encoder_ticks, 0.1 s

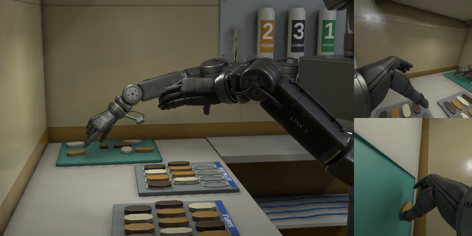R joints 92 79 -108 65 113 -29 -69, 551 -639 855, 29 -48 -83, 86 52 0, 48, tips 13 -2 104, 12 81 106, 5 36 62, -8 34 55, -18 33 50. L joints 60 25 -31 96 78 -62 33, 574 9 1078, -9 -78 -62, -87 36 -33, 81, tips 13 10 103, 18 -89 104, 3 -89 105, -11 -90 102, -24 -88 86. Torso joints 622. Base. Camera 1124 960 1256, -48 -86 -19, -87 49 0
3099,2951,819,2782,3334,1723,1261,48,13,-2,104,12,81,106,5,36,62,-8,34,55,-18,33,50,2731,2333,1695,3139,2937,1345,2425,81,13,10,103,18,-89,104,3,-89,105,-11,-90,102,-24,-88,86,622,0,0,2048

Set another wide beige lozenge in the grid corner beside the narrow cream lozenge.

3051,2816,789,2575,3298,1783,1398,47,13,-2,104,12,81,106,5,36,61,-8,34,55,-17,33,49,2731,2333,1695,3139,2938,1345,2424,81,13,10,103,18,-89,104,3,-89,105,-11,-90,102,-24,-88,86,622,0,0,2048
